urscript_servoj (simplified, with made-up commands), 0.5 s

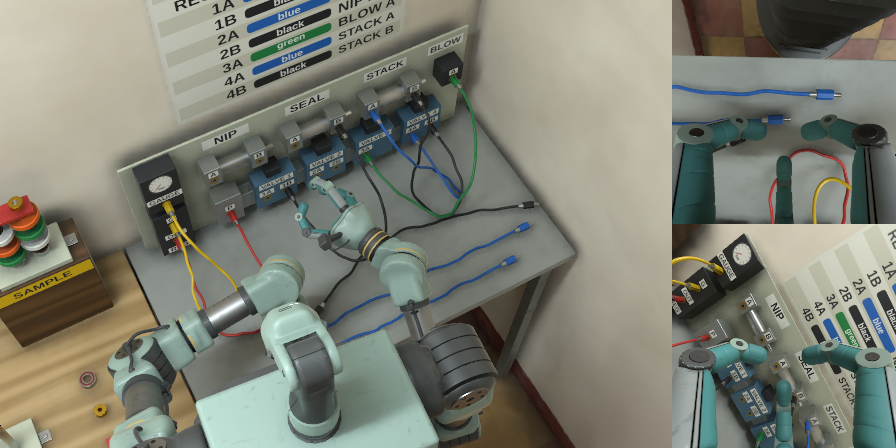R joints 0 7 7 122 63 -47 38, 540 -190 292, 92 40 -1, 35 -79 50, 42, tips 0 -29 133, 25 15 132, -25 14 132. L joints 48 3 -79 92 89 -118 69, 373 -75 69, -2 -3 -100, -60 80 -1, 41, tips 0 28 132, 25 -14 132, -25 -14 132. Torso joints 510. Base. Camera -351 115 1761, 47 -19 -86, -38 -92 -1
right: servoj([-0.0010, 0.1307, 0.1211, 2.1231, 1.1001, -0.8218, 0.6574])
right: rq_move(180)
right: set_thumb([0.000, -0.029, 0.133])
right: set_index([0.025, 0.015, 0.132])
right: set_middle([-0.025, 0.014, 0.132])
left: servoj([0.8322, 0.0485, -1.3837, 1.6020, 1.5482, -2.0610, 1.1986])
left: rq_move(181)
left: set_thumb([0.000, 0.028, 0.132])
left: set_index([0.025, -0.014, 0.132])
left: set_middle([-0.025, -0.014, 0.132])
set_torso([0.510])
set_base([0.000, 0.000, 0.0000])

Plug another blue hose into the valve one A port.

right: servoj([-0.0001, 0.1310, 0.1209, 2.1240, 1.1002, -0.8228, 0.6585])
right: rq_move(179)
right: set_middle([-0.026, 0.015, 0.132])
left: servoj([0.8122, -0.0289, -1.3739, 1.4230, 1.5402, -2.0165, 1.1425])
left: set_index([0.025, -0.015, 0.132])
left: set_middle([-0.025, -0.015, 0.132])
set_base([0.000, 0.000, 0.0002])
